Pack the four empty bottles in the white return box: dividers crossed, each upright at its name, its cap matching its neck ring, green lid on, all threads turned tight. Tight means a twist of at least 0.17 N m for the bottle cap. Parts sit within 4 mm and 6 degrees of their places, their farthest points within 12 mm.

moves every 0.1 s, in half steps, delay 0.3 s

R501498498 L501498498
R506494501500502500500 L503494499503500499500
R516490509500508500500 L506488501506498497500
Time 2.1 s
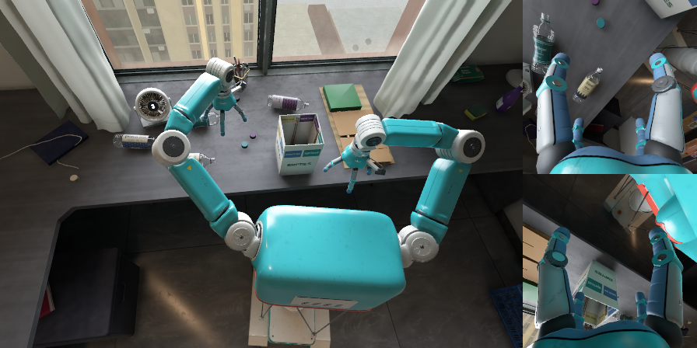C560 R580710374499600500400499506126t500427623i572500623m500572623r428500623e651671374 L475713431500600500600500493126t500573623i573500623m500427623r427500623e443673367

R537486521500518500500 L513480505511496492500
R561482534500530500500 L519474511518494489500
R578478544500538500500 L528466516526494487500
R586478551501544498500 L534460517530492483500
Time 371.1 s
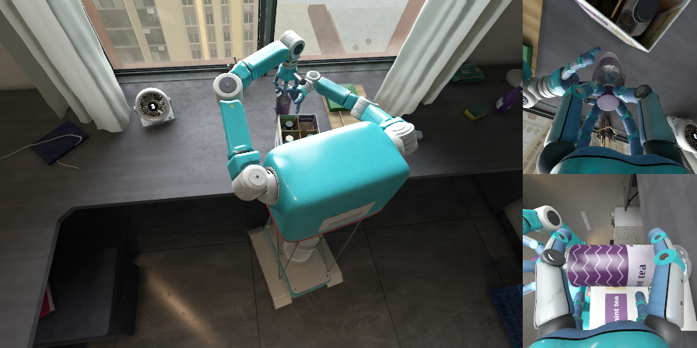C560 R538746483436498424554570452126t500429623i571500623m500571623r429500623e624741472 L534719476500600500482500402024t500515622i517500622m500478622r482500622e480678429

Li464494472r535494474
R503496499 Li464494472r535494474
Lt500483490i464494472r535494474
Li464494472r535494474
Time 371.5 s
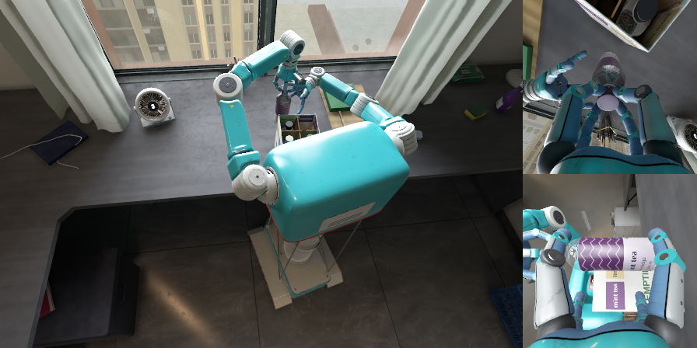C560 R543746489436498424554570452126t500429623i571500623m500571623r429500623e623738473 L534719476500600500482500402024t500515622i517500622m500478622r482500622e480678429

R502494497504500500500 L502490497i464494472r535494474
R506488494512500502500 L503476495502502501500i464494472r535494474
R514478492525498509500 L507450492502504501500i464494472r535494474
R521466487538496514500 L510422487500506500500i464494472r535494474
R525462484549496519500 L513402482500508500500i464494472r535494474e526436482
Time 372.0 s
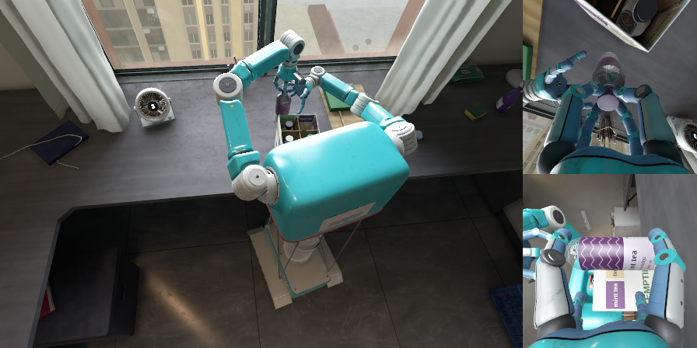C560 R544746489436499423554570453126t500429623i571500623m500571623r429500623e623738473 L534718476500600500482500402024t500515622i517500622m500478622r482500622e480678429

R528462483555494520500 L516392479500510500500i464494472r535494474e533426475
R528464483555488520500 L522388473500512500500i464494472r535494474e538424469
R525468484556486518500 L525392468500516500500i464494471r535494474e542434471
R525470484555484517500 L528394463500520500500i464494471r535494474e543444472
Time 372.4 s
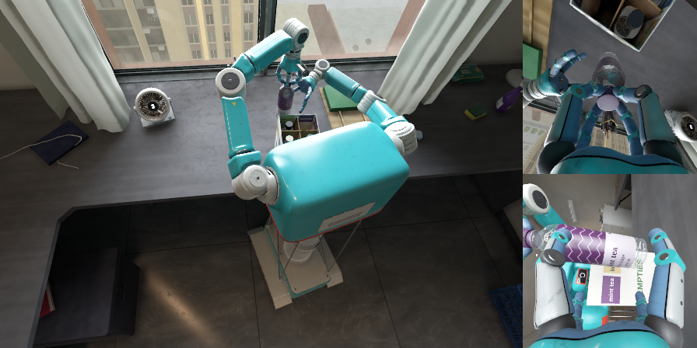C560 R547741487437513424547585475126t500429623i571500623m500571623r429500623e632736475 L535704474499600501478501402024t500515622i517500622m500478622r482500622e484669427

R526470482555480517500 L535400453500524500500i464494471r535494474e548444467
R525472484553476516500 L547418441500532500500i464494471r535493474e542450466
R525474484551474515500 L558442429500540500500i464494471r535493474
R525474484551472515500 L556482428500542500500i464494471r535493474
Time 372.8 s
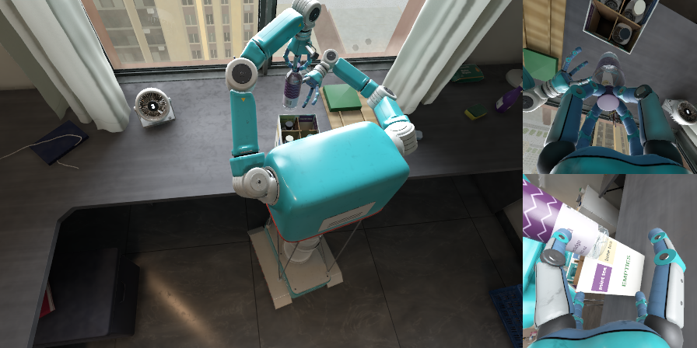C560 R553735484440536429535592518126t500429623i571500623m500571623r429500623e640730476 L540680467500600501467500406024t500515622i517500622m500478622r482500622e493654420

R525476484549470514500e519464506 L551530437500538500500i464494471r535493474
R525476484549466511500e515466506 L535550453500528500500i464494471r535493474
R525476484548464509500 L519542474498514499500i464494471m500538471r535493474
R524478481546462508500 L509526489498506499500i464494471r535493474
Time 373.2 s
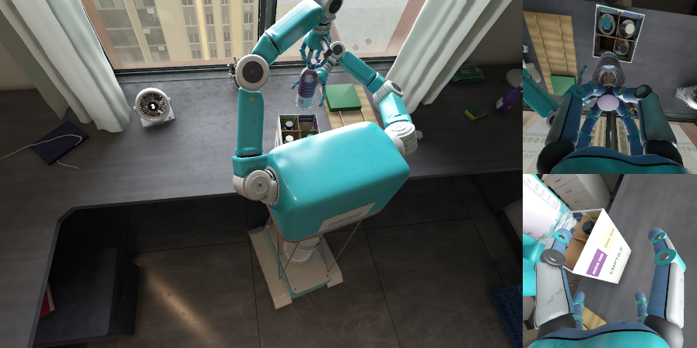C560 R559730480448557437517580558126t500429623i571500623m500571623r429500623e645724478 L552669453500600501442500418024t500515622i517500622m500478622r482500622e499646415

R526478482544460507500 Lt500484491i464493472m500537472r535493474
R526478482544458504500 Li464493472r535493474
R526478482542458503500e510458503 Li464493472r535493475
R527478481538456501500e515450502 Li464493471r535493474
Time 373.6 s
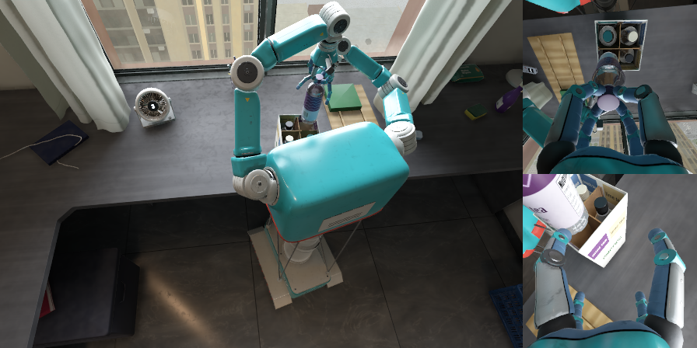C560 R564726477458575449493554584126t500429623i571500623m500571623r429500623e647717479 L557678447500600500431500427023t500515622i517500622m500478622r481500622e496649417

R527478481538454498500e513444501 Li464493471r535493474
R527480481537452496500e510440499 Li464493471r535493474
R528478479535452495500e516438495 Li464493472r535493475
R531478478532450493500e514434492 Li464493472r535493475
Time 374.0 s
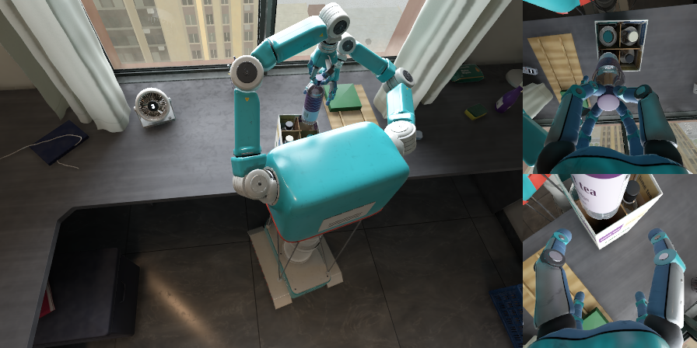C560 R570722474470588464463525590126t500429623i571500623m500571623r429500623e649708479 L557678447500600500431500427024t500515622i517500622m500478622r481500622e496649417

R533478477531450490500e513432489 Li464493472r535493475
R533476477529450489500e512434486 Li464493471r535493474
R534478476526452487500e511442485 Li464493471r535493474
R531480481520460486500e509446484 Li464493471r535493474
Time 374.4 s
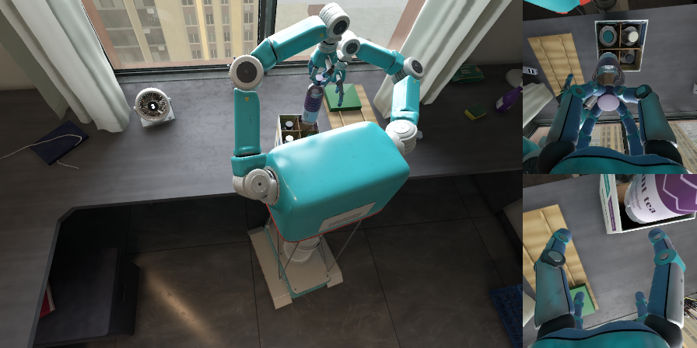C560 R577719470485597480433504574126t500429623i571500623m500571623r429500623e652695478 L557678447500600500431500427024t500515622i517500622m500478622r481500622e496649417

R522486485513472489500e511456485 Li464493471r535493474
R513490489507486495500e509472489 Li464493471r535493474
Re505490496 Li464493471r535493474
Li464493471r535493474
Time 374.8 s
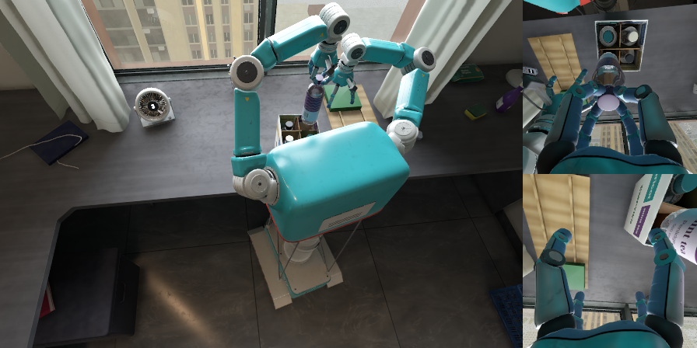C560 R584715466498600497412500547126t500429623i571500623m500571623r429500623e655681475 L557678447500600500431500427024t500515622i517500622m500478622r481500622e496649417

Li464493471r535493474
Li464493471r535493474
Li464493471r535493474
Li464493471r535493474
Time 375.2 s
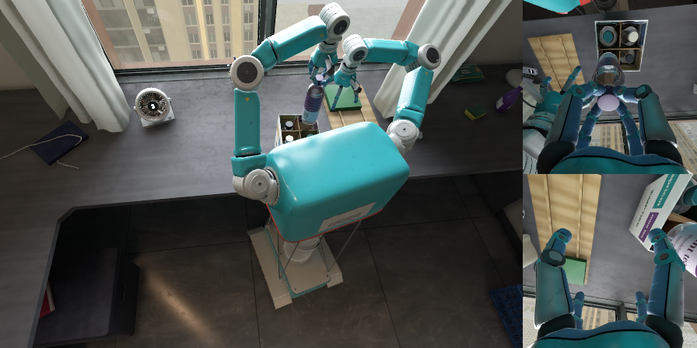C560 R586714465500600500409500541126t500429623i571500623m500571623r429500623e656678474 L557678447500600500431500427024t500515622i517500622m500478622r481500622e496649417

L499500497i464493471r535492474
L499504497503498499500i464493471r535492474
L497506496i464493471r535492474
L498506495i464493471r535492474
L500506496i464493471r535492474
L499508497i464493471r535492474
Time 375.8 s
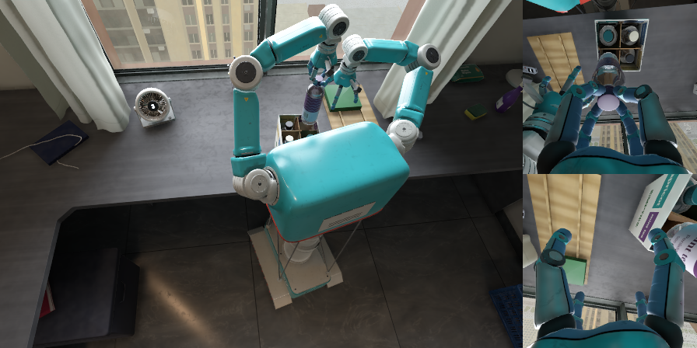C560 R586714465500600500409500542126t500429623i571500623m500571623r429500623e656678474 L556679447500600501432501427024t500515622i517500622m500478622r481500622e495649417

L499508497i464493471r535492474
L501508498500498500500i464493471r535492474
L501506498t500485491i464493471r535492474
R501498498500498500500 L501506498i464493471m501537473r535492474
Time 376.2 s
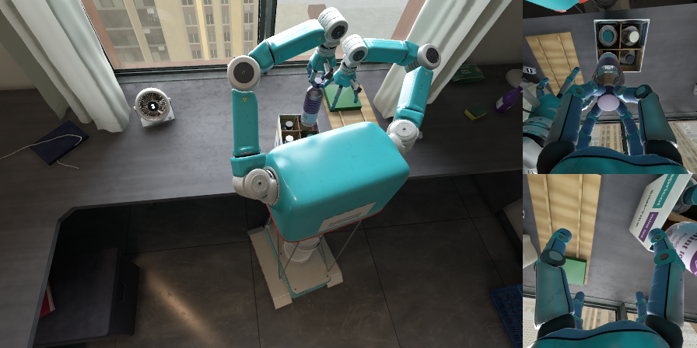C560 R586714465500600500409500542126t500429623i571500623m500571623r429500623e656678474 L556681446500600501432501427024t500515622i517500622m500478622r481500622e494650417

L501506498i464493471r535492474
L501506498i464493471m501537472r535492474
L501506498i464492471r535492474
Li464492471r535492474
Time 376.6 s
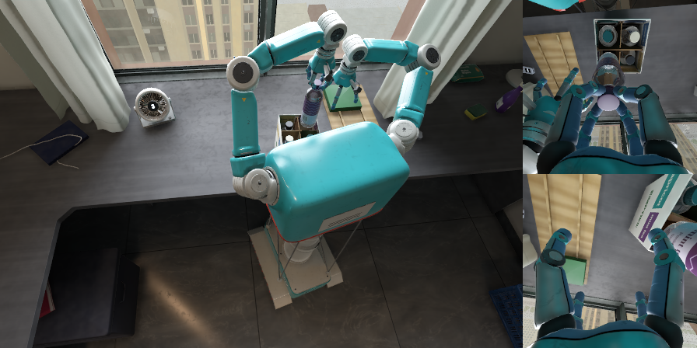C560 R586714465500600500409500541126t500429623i571500623m500571623r429500623e656678474 L556683446500600501433501426024t500515622i517500622m500478622r481500622e493651418

L499500497i464492471r535492474
Li464492471r535492474
Li464492471m501537473r535492474
Lt500485492i464492471r535492474
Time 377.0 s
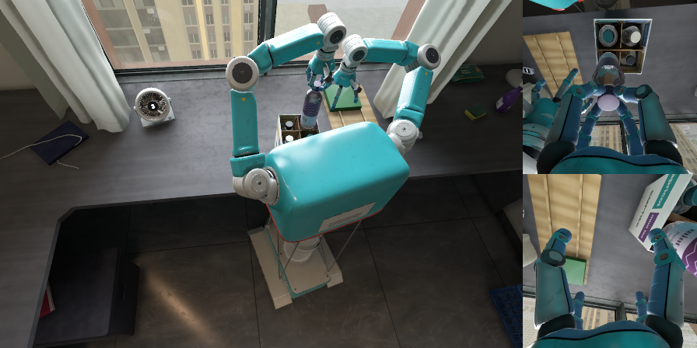C560 R586714465500600500409500541126t500429623i571500623m500571623r429500623e656678474 L556685446500600501433501426024t500515622i517500622m500479622r481500622e492651418

L501500498i464492471r535492474
L501510498i464492471r535492474
L500528500i464492471m501537472r535492474
L500554500i464492471r535492474e485518510
L501574498i464492471r535492474
L501586498i464492471r535492474
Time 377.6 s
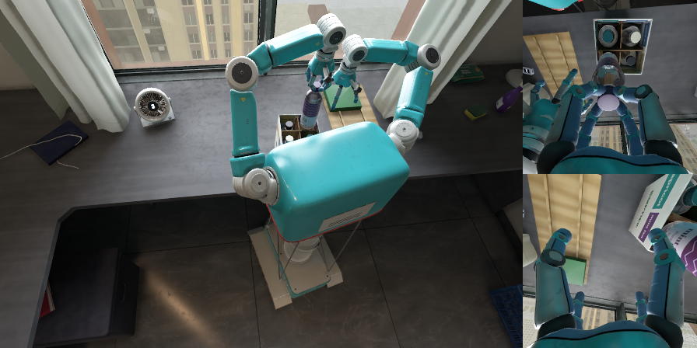C560 R586714465500600500409500541126t500429623i571500623m500571623r429500623e656678474 L556686446500600501433501426024t500515622i517500622m500479622r481500622e492652418

L501592498i464492471m501537473r535492474
L501594498i464492471r535492474
L501594498i464492471r535492474e489540519
L501590498i464492471r535492474e493536517
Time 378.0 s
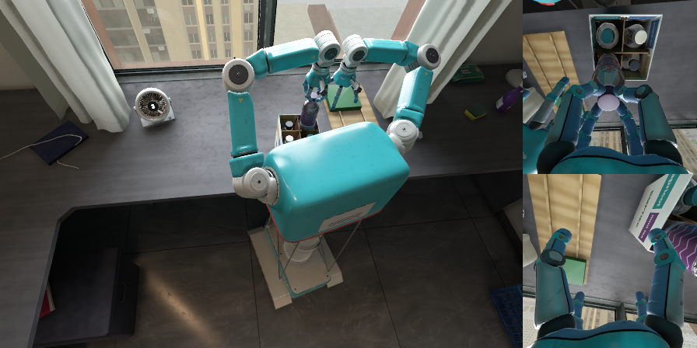C560 R586714465500600500409500541126t500429623i571500623m500571623r429500623e656678474 L556701446500600501433501426024t500515622i517500622m500479622r481500622e489658422

L501582498i464492471r535492474
L501566498i464492471r535492474
L499546497i464492471r535492474
L499532497i464492471r535492474
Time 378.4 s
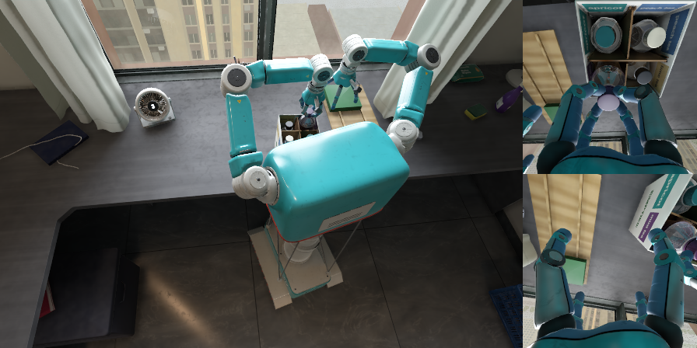C560 R586714465500600500409500541126t500429623i571500623m500571623r429500623e656678474 L556722446500600501433501426024t500515622i517500622m500479622r481500622e487667426

L501524498i464492471r535491474
Li464492471r535491474
L501500498i464492471r535491474
Li464492471r535491474
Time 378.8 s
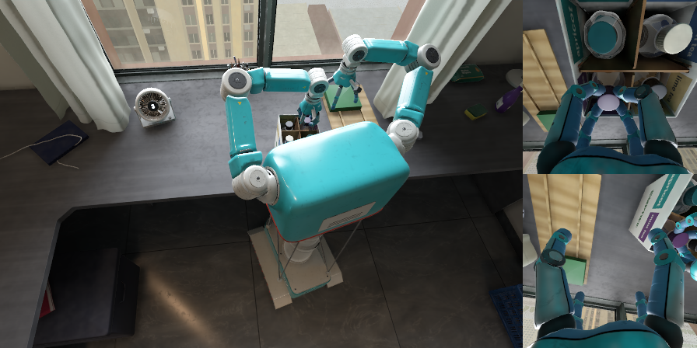C560 R586714465500600500409500541126t500429623i571500623m500571623r429500623e656678474 L556734446500600501433501426024t500515622i517500622m500479622r481500622e486673429

Li464492471r535491474
Li464492471r535491474
L501500498i464492471r535491474
L504504497503502499500i464492471r535491474
L504506497i464492471r535491474
L501504498500500500500i464492471r535491474
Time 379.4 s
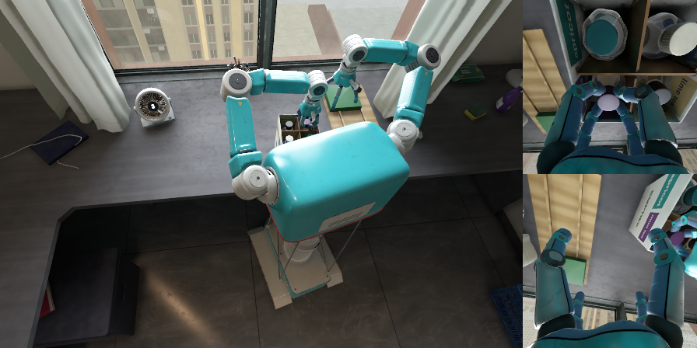C560 R586714465500600500409500541126t500429623i571500623m500571623r429500623e656678474 L556736446500600501433501426024t500515622i517500622m500479622r481500622e486674429

L501504498i464492471r535491474
L500504500i464492471r535491474
L500504500i464492471r535491474
L501504498i464492471r535491474
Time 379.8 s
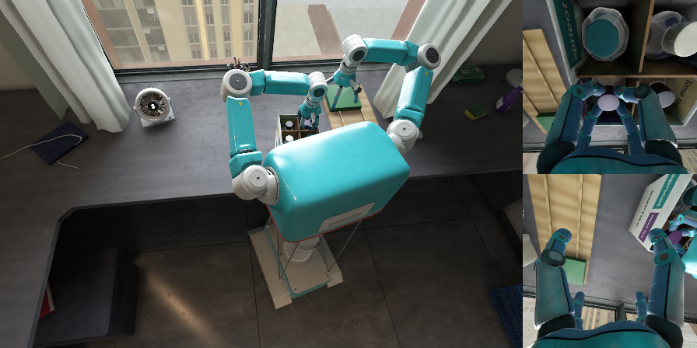C560 R586714465500600500409500541126t500429623i571500623m500571623r429500623e656678474 L556737446501600502432502427024t500515622i517500622m500479622r481500622e486674429

L501506498i464492471r535491474
L499504497i464492471r535491474
L501498498i464492471r535491474
Li464491471r535491474
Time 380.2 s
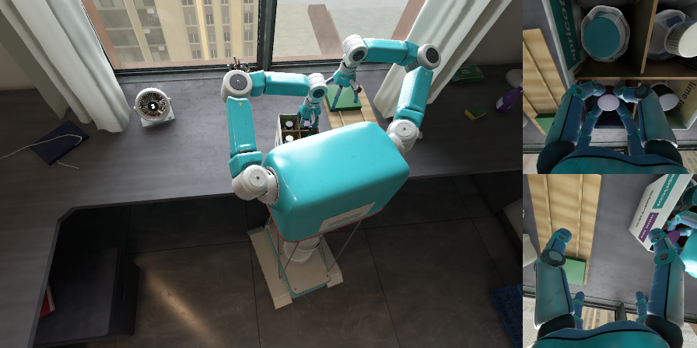C560 R586714465500600500409500541126t500429623i571500623m500571623r429500623e656678474 L557739446501600502432502427024t500515622i517500622m500479622r481500622e487675430

Li464491471r535491474
Li464491471m501537473r535491474
L499498497t500486492i464491471m501537473r535491474
Li464491471m501537473r535491474
Lt500486493i464493472m501535475r535492475
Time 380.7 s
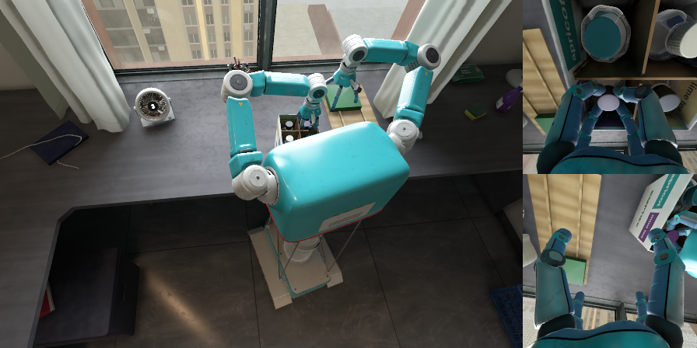C560 R586714465500600500409500541126t500429623i571500623m500571623r429500623e656678474 L557739446501600502432502427024t500515622i517500622m500479622r481500622e487675430

Lt500493497i481498490m500519491r518498491
Lt500501500i499500500m500501500r501500500
Lt500502500i501500500m500499500r499500500
Lt500503500i502500500m500498500r498500500
hold
Lr499500500
Li501500500
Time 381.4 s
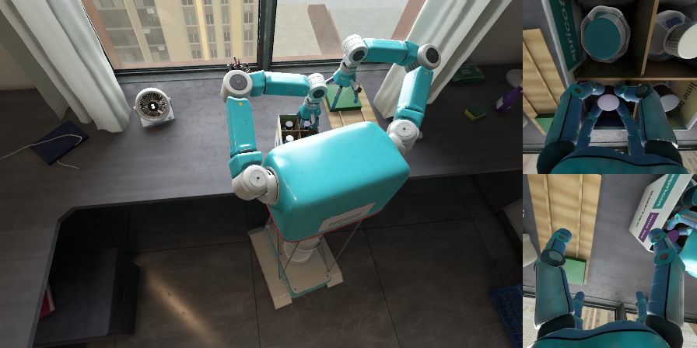C560 R586714465500600500409500541126t500429623i571500623m500571623r429500623e656678474 L557739446501600502432502426029t500518622i520500623m500476623r479500623e487675430

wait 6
Lt500502500i501500500m500498500r499500500
hold
Lt500504500i502500500r498500500
Li502500500m500501500
Lt500503500i502500500m500502500
Lr499500500
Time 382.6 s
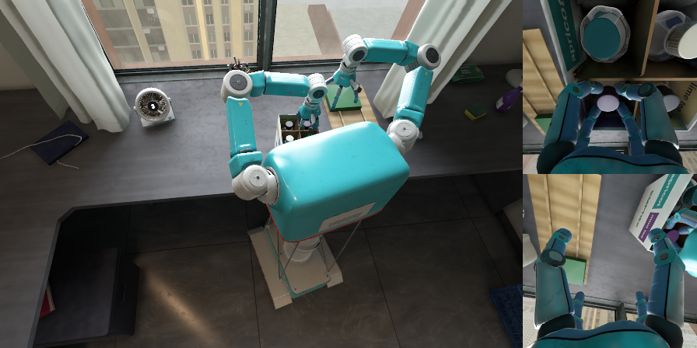C560 R586714465500600500409500541126t500429623i571500623m500571623r429500623e656678474 L556739446501600502432502427034t500521623i522500623m500474623r478500623e487675430

hold
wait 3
L501490498
L499480497
L500470500i501500500
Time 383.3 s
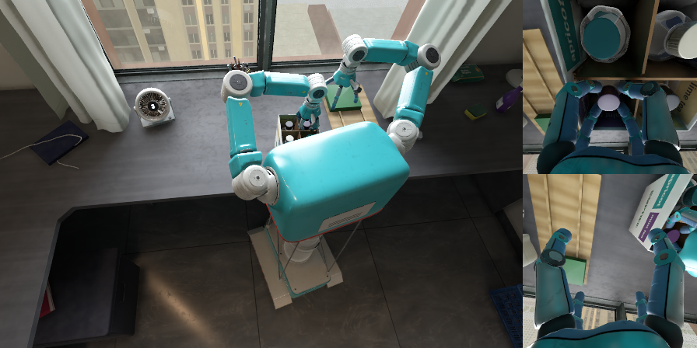C560 R586714465500600500409500541126t500429623i571500623m500571623r429500623e656678474 L556739446501600502432502427035t500524623i524500623m500476623r476500623e487675430

L501460498r499500500
L501448498
L501442498
L501452498
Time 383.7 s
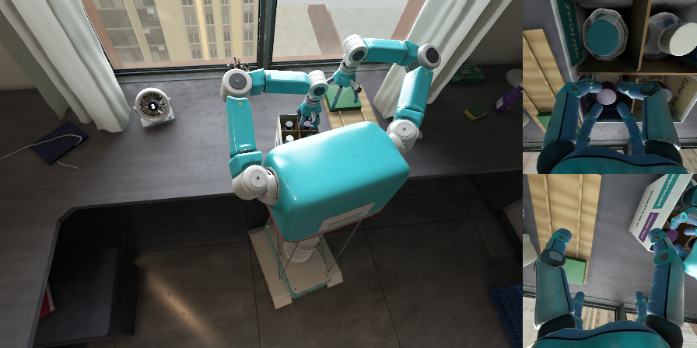C560 R586714465500600500409500541126t500429623i571500623m500571623r429500623e656678474 L556735446501600502432502426035t500524623i524500623m500476623r476500623e486674429

L501470498
L501484498
Lm500499500
hold
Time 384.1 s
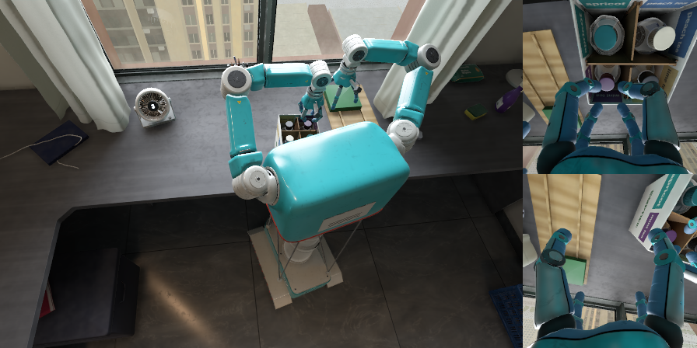C560 R586714465500600500409500541126t500429623i571500623m500571623r429500623e656678474 L556725446501600502432502426035t500524623i525500623m500476623r475500623e486669427

hold
hold
hold
hold
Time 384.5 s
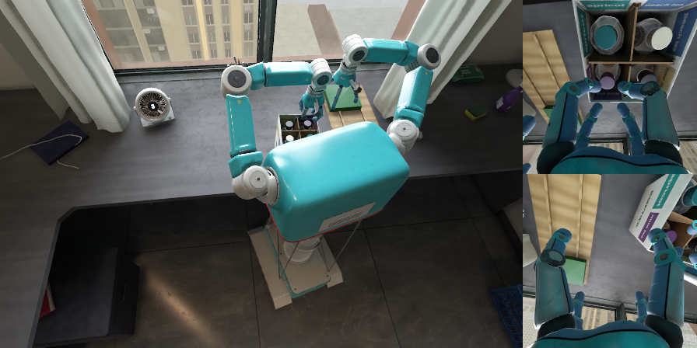C560 R586714465500600500409500541126t500429623i571500623m500571623r429500623e656678474 L557724446501600502432502426036t500524623i525500623m500475623r475500623e487668427

hold
L502504501
L503512502499500502500
L506524506496500503500
L508532507496500503500
L504530505496500503500
L502526501
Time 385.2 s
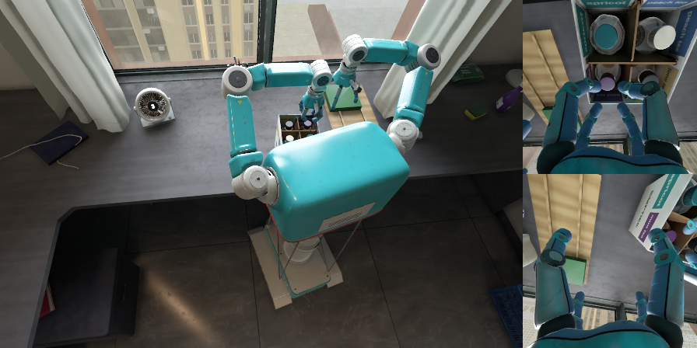C560 R586714465500600500409500541126t500429623i571500623m500571623r429500623e656678474 L557726447500600501432501427036t500524623i525500623m500475623r475500623e487669427

L501520498
L501514498
hold
L501500498
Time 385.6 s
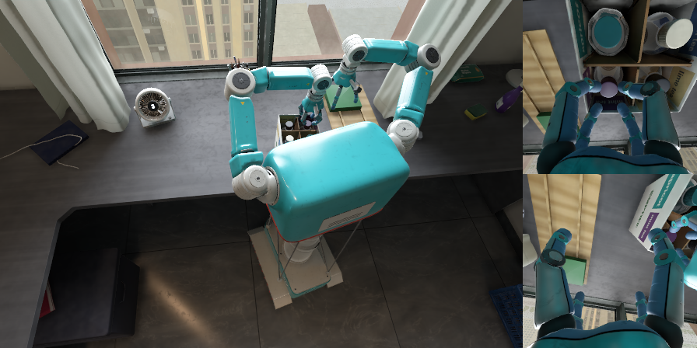C560 R586714465500600500409500541126t500429623i571500623m500571623r429500623e656678474 L558733448498600499432498427036t500524623i525500623m500475623r475500623e489673429

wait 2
L501498498
L501502498
L499504497
hold
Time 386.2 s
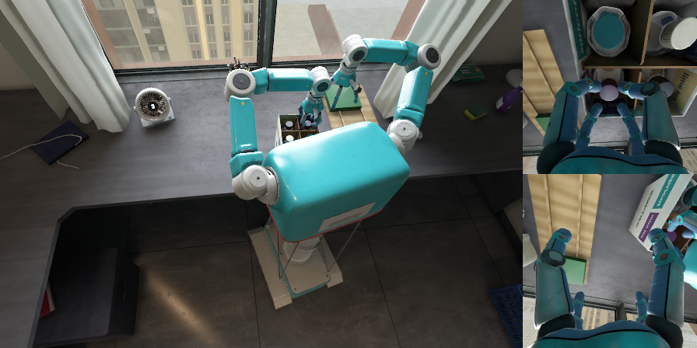C560 R586714465500600500409500541126t500429623i571500623m500571623r429500623e656678474 L558734448498600499432498427036t500524623i525500623m500475623r475500623e489674430

L497500496501500498500
L497502496
L496502495504500497500
L497502494
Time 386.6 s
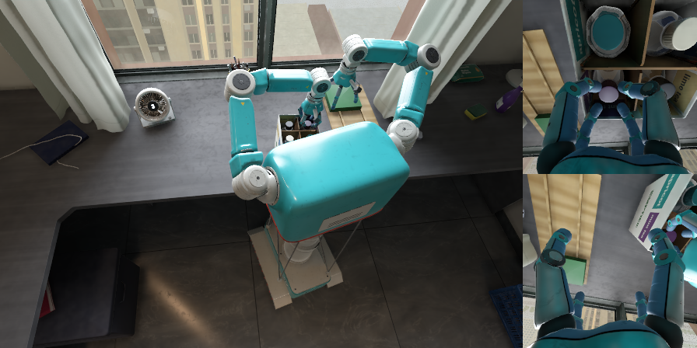C560 R586714465500600500409500541126t500429623i571500623m500571623r429500623e656678474 L558735448499600499432498427036t500524623i525500623m500475623r475500623e489675430

L497502494
L497504496501500498500
L499504497e497496498
L499504497
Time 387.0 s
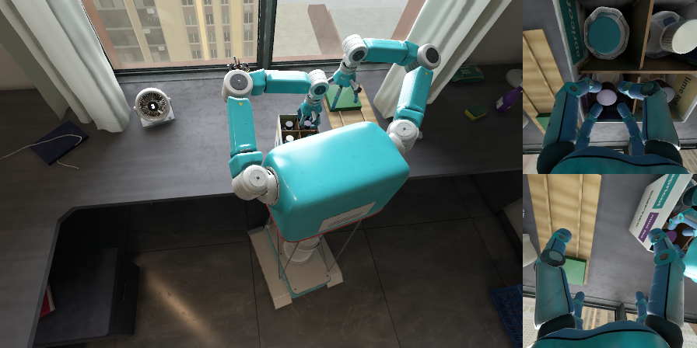C560 R586714465500600500409500541126t500429623i571500623m500571623r429500623e656678474 L557736447500600500432500427036t500524623i525500623m500475623r475500623e487675430

L500502496
L499504497
hold
L501500498
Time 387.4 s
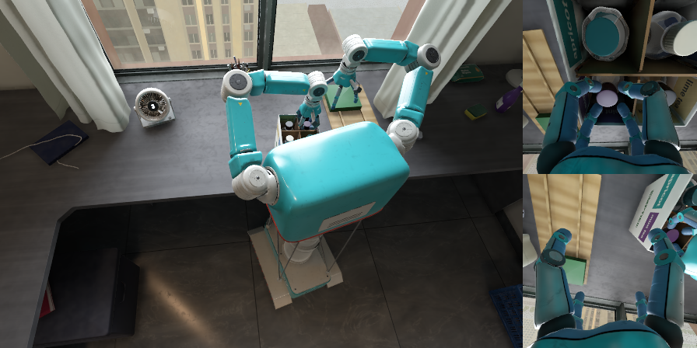C560 R586714465500600500409500541126t500429623i571500623m500571623r429500623e656678474 L556738447501600501432501427036t500524623i525500623m500475623r475500623e486675429

hold
L501498498
hold
Lt500496500i496500500m500503500r504500500
hold
Li496500500m500504500r504500500
Lt500496500i495500500m500504500r504500500
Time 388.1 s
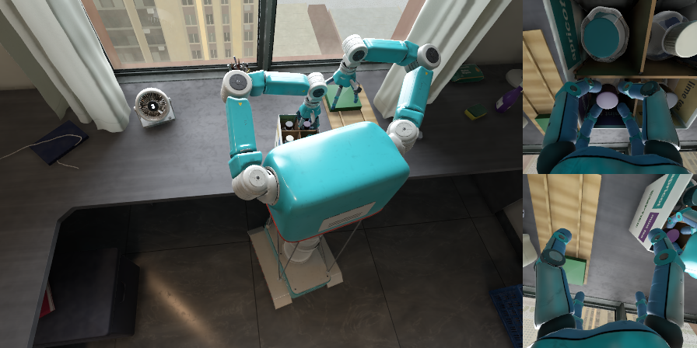C560 R586714465500600500409500541126t500429623i571500623m500571623r429500623e656678474 L556739446501600501432501427036t500524623i525500623m500475623r475500623e486675429

Li495500500r504500500
Lt500496500i501500500m500499500r500500501
Lt500499499i496500498m500503498r504500498
Lt500497498i492500496m500508497r508500496
hold
Lm500507498r506500498
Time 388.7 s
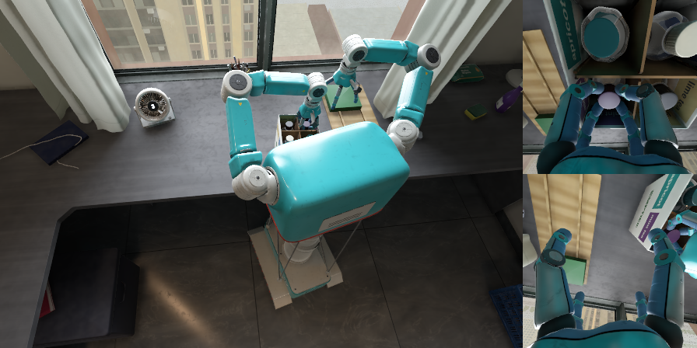C560 R586714465500600500409500541126t500429623i571500623m500571623r429500623e656678474 L556738446501600501432501427028t500519623i521500624m500478623r479500624e486675429

Lt500499500i495500499m500504499r504500499
hold
Li495500498
Lt500498499
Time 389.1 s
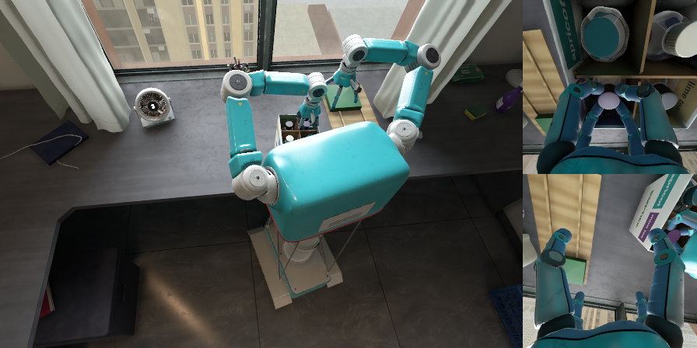C560 R586714465500600500409500541126t500429623i571500623m500571623r429500623e656678474 L556739446501600501432501427027t500518622i520500623m500479623r480500623e486675429

hold
hold
L501490498
L501480498
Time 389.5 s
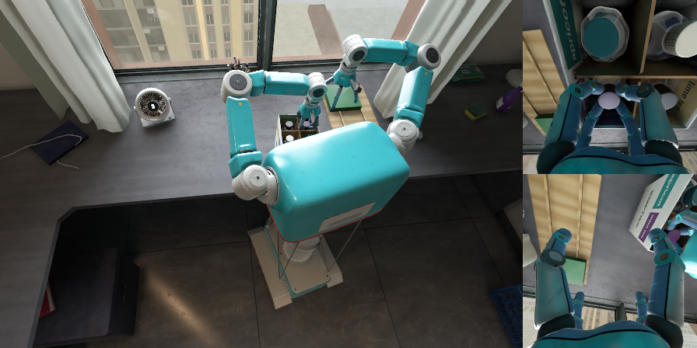C560 R586714465500600500409500541126t500429623i571500623m500571623r429500623e656678474 L556739446501600501432501427027t500519623i520500623m500478623r480500623e486675430

L501464498m500505498
L501452498
L499448497
L499448497
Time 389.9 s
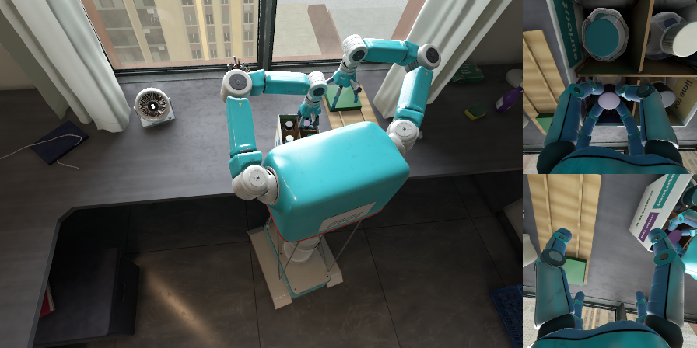C560 R586714465500600500409500541126t500429623i571500623m500571623r429500623e656678474 L556737446501600501432501427027t500519622i520500623m500478623r480500623e486674429

L501460498r506499497
L501474498i494499498m500505498
L501486498i494499498r506499498
Lt500498499i494499498r505499498
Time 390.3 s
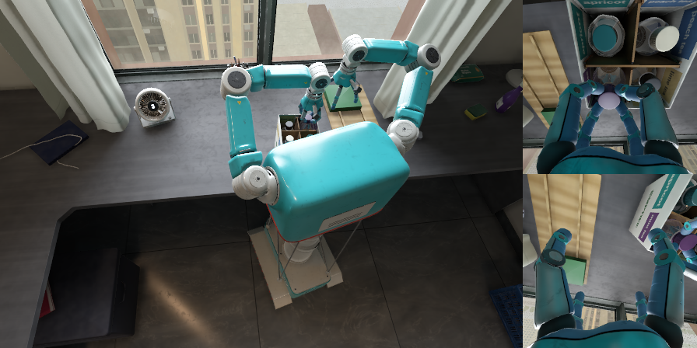C560 R586714465500600500409500541126t500429623i571500623m500571623r429500623e656678474 L556727446501600501432501427027t500519622i520500623m500478623r480500623e486670427

Li495499499m500504499r504499499
Li495499498r504499498
Li495499498r504499498
Li495499498m500505498
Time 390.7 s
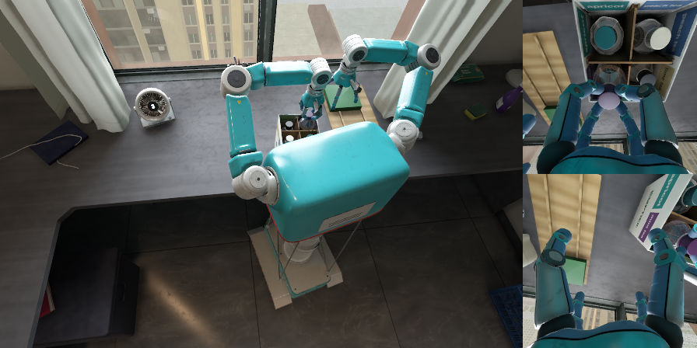C560 R586714465500600500409500541126t500429623i571500623m500571623r429500623e656678474 L556723446501600501432501427027t500519622i520500623m500479623r480500623e486668427

L501498498501500498500
L501498498499500497500
L500498500497500496500
hold
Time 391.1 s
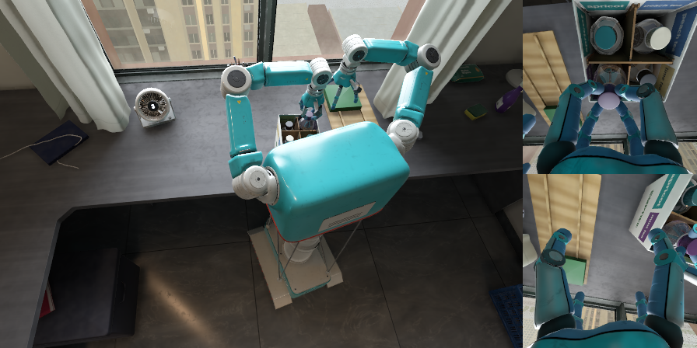C560 R586714465500600500409500541126t500429623i571500623m500571623r429500623e656678474 L556723446501600501432501427027t500519622i520500623m500478623r480500622e486668427

hold
hold
L499506497
L499518497
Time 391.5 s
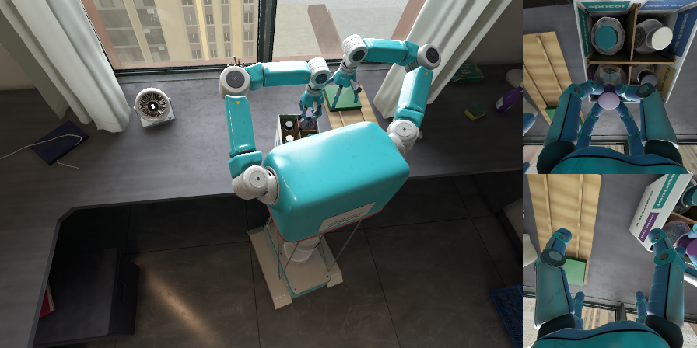C560 R586714465500600500409500541126t500429623i571500623m500571623r429500623e656678474 L556724447503600500432502427027t500519622i520500623m500478623r480500622e485669427

L501536498498500499500
L501548498
L501542498
L501532498
